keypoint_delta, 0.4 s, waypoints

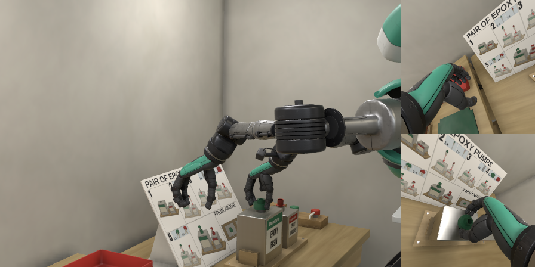R 177 493 1790, 1 100 0, -64 0 77, 44, tips 17 17 124, 24 76 125, 6 76 125, -10 42 57, -22 41 51. L -6 429 1555, 1 100 0, 89 -1 -45, 48, tips 15 -16 124, 21 -78 125, 4 -79 125, -12 -79 122, -27 -81 109. Base. Camera 674, 0 16 99, 100 -1 0

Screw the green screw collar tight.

R502500501528498548473500449t498500500i500501500m500500500r500498506l500498505 L501499501496501502504500498t500500500i500500500m500500500r500501500l500500500 B500500500
